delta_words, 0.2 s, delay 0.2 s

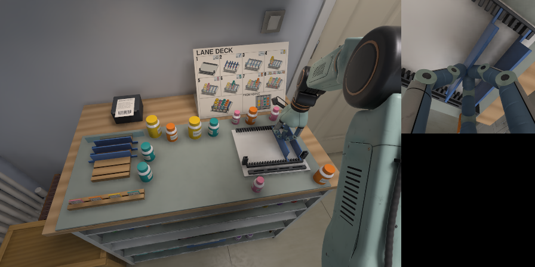R 321 591 488, -4 100 -3, 99 4 11, 1, tips 0 -11 146, 6 4 145, -5 4 145. Base. Head -9 50. Camera 1518, 0 76 65, 100 0 0

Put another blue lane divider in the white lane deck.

R right 1 down 2 tipaway 0 open 7t500495500i504502500m496502500 B500500500
